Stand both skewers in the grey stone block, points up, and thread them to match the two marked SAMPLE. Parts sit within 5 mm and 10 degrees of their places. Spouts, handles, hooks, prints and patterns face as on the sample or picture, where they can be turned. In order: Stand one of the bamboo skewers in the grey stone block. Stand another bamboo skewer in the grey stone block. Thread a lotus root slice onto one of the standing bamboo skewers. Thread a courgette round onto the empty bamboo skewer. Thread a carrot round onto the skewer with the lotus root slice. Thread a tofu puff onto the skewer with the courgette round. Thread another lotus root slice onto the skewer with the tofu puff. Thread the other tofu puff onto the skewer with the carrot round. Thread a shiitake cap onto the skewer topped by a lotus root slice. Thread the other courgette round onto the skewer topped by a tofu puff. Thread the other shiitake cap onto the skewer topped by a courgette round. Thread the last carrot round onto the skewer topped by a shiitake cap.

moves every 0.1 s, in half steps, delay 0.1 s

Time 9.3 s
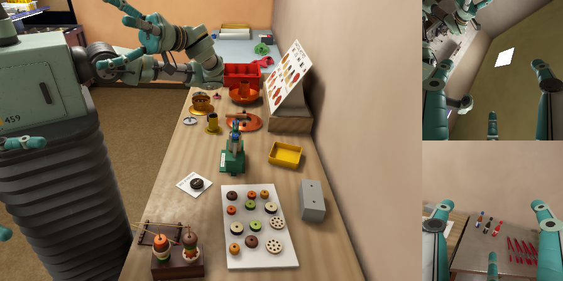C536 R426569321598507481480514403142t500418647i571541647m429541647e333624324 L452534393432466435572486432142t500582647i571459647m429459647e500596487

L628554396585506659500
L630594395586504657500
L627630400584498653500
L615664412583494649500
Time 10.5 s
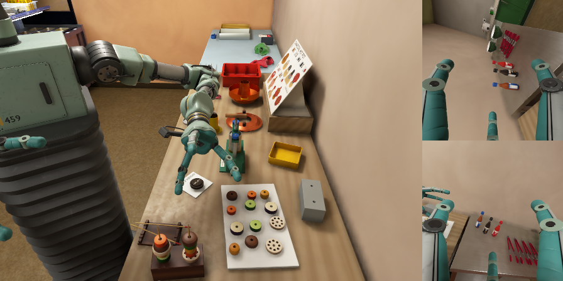C536 R426569321598507481480514403142t500418647i571541647m429541647e333624324 L495610366509524403423563509142t500582647i571459647m429459647e495602492

L470658559556476568500
L466634561550478559500
L466612559544480547500
L469590553537482538500
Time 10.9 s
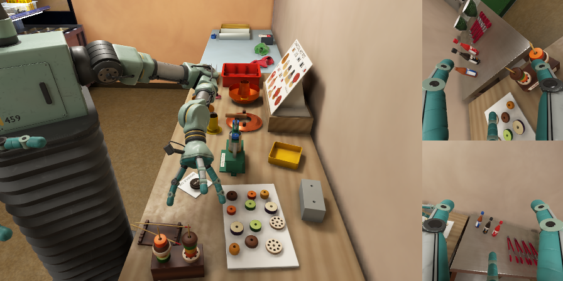C536 R426569321598507481480514403142t500418647i571541647m429541647e333624324 L491636375506554416404527511142t500582647i571459647m429459647e494602494

L473570546531486528500e500498500
L479548535522490521500e500500498
L485528524516494513500e500500498
Le503500496
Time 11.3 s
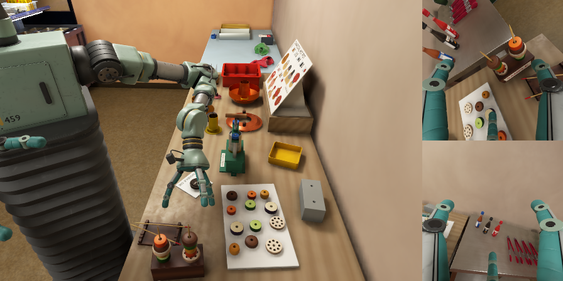C536 R426569321598507481480514403142t500418647i571541647m429541647e333624324 L487648382502568427401510507142t500582647i571459647m429459647e493601495

L495502507
hold
L498498502500500500500
hold
hold
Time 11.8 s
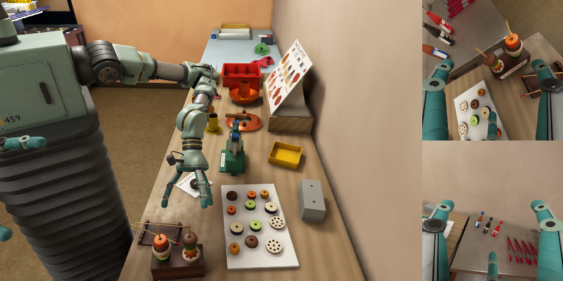C536 R426569321598507481480514403142t500418647i571541647m429541647e333624324 L487650383501570428400507506142t500582647i571459647m429459647e493601495

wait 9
L480490506503504496500t500492500i493504500m507504500
L463488511505510493500t500488500i490506500m511506500
L441500519511518486500t500489500i490506500m510506500
L428522523516522483500t500491500i491505500m509505500
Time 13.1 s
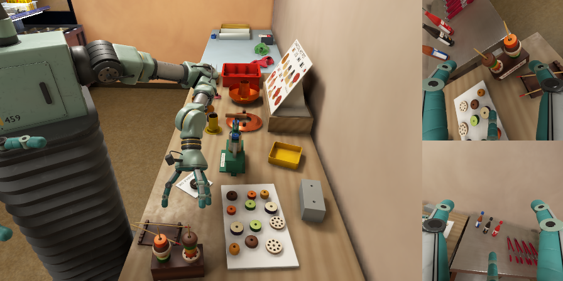C536 R426569321598507481480514403142t500418647i571541647m429541647e333624324 L485649383501570429401508507134t500575647i565463647m435463647e494601495

L426550524521528478500t500494500i490505500m510506500
L437572522523530476500t500495500i490506500m510506500
L466592516525532476500t500495500i491506500m509505500
L494606509527532479500t500493500i491506500m510506500
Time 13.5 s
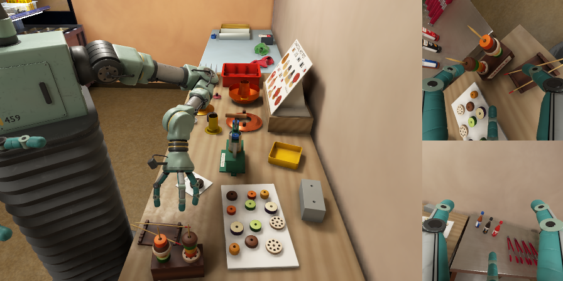C536 R426569321598507481480514403142t500418647i571541647m429541647e333624324 L475656387500577436404518522110t500565647i553469647m447469647e493605492

L524614503528530481500t500492500i490506500m510506500
L536612501528530483500t500492500i490505500m510506500
L512590512529528487500t500492499i490505496m510506495
L473558525531524490500t500492500i490506492m510506491
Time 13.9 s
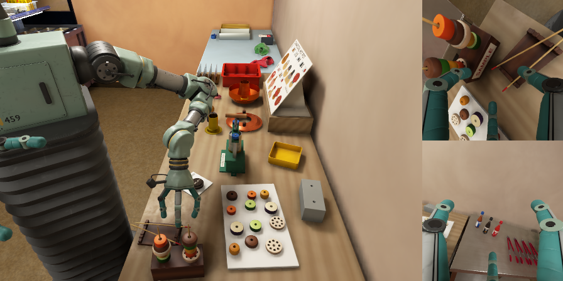C536 R426569321598507481480514403142t500418647i571541647m429541647e333624324 L476673388499586448412523541087t500557647i543476647m458476647e492613486

L423518540527518495500t500492500i490506489m511506488
L391490546523512496500t500489497i490506489m510506490
L379478546518508499500t500488493i490506493m510505494
L383482538514506501500t500488489i491505496m509505497
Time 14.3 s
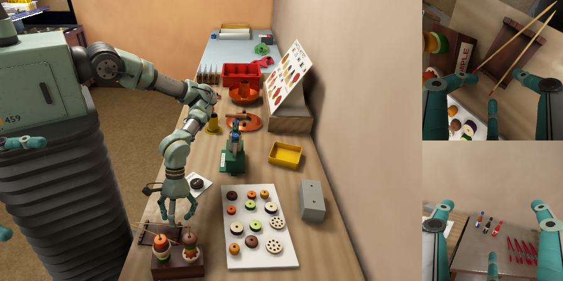C536 R426569320598507481480514403142t500418647i571541647m429541647e333624324 L469681393497593462418519554060t500546646i530483636m471484636e491617482

L405502526t500488489i492505499m509505499
L431520517506502501500t500489492i495503499m505503499
L460524508t500492496i495503500m505503500
Lt500494499i495502500
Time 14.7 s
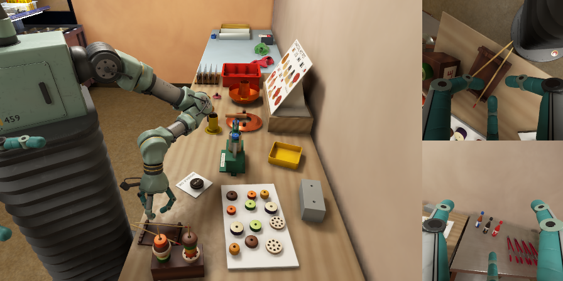C536 R426569320598507481480514403142t500418647i571541647m429541647e333624324 L452680398496595468420516557035t500531634i520489633m481489633e486625480

Lt500495500
Lt500495500i498501500
Lt500496500
Lt500495498i495503497m506504497
